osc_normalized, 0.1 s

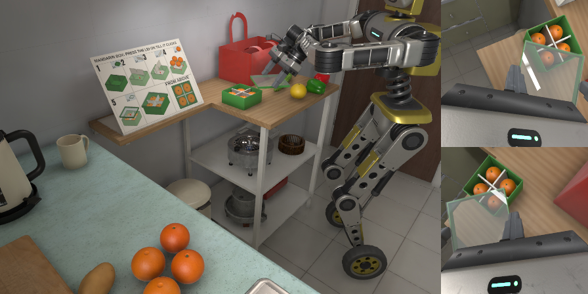R 506 -154 156, 57 9 -82, 19 -98 2, 0. L 474 -1 155, 55 16 -82, 23 -97 -3, 0. Base. Camera 647 1307 632, 4 -86 -51, -100 -4 0

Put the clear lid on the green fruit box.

[0.001, 0.002, -0.003, 0.000, 0.000, 0.000, 0.99, 0.000, 0.000, 0.000, 0.000, 0.000, 0.000, 1.00, 0.000, 0.000, -0.062]
